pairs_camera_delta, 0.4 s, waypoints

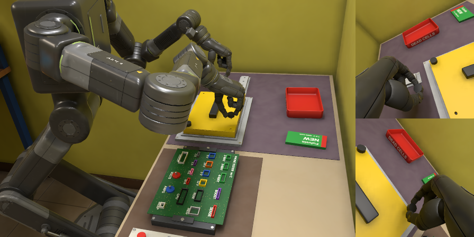R 159 -18 1072, 12 84 53, 98 -18 5, 7, tips 15 31 124, 16 62 125, 7 44 65, -11 43 57, -22 41 52. L 156 -154 1293, 9 93 34, -98 2 20, 6, tips 15 -32 124, 16 -63 125, 7 -45 65, -10 -42 58, -22 -41 52. Base. Camera 636, -10 -84 -53

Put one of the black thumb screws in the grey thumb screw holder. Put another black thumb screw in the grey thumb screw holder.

R: position x=+7 y=-23 z=+32 rotation rx=-0.4 ry=-2.4 rz=-1.3 grip=-7 thumb thumb_x=+1 thumb_y=+6 thumb_z=-2 index index_x=+1 index_y=-6 index_z=-2 middle middle_x=+0 middle_y=+0 middle_z=+0 ring ring_x=+0 ring_y=+0 ring_z=+0 little little_x=+0 little_y=+0 little_z=+0 | L: position x=+67 y=-34 z=+56 rotation rx=-1.0 ry=-9.1 rz=-6.0 grip=-6 thumb thumb_x=+1 thumb_y=-6 thumb_z=-1 index index_x=+1 index_y=+6 index_z=-2 middle middle_x=+0 middle_y=+1 middle_z=+0 ring ring_x=+0 ring_y=+0 ring_z=+0 little little_x=+1 little_y=+1 little_z=+1 | base forward=+0 left=+0 turn_left=+0.0
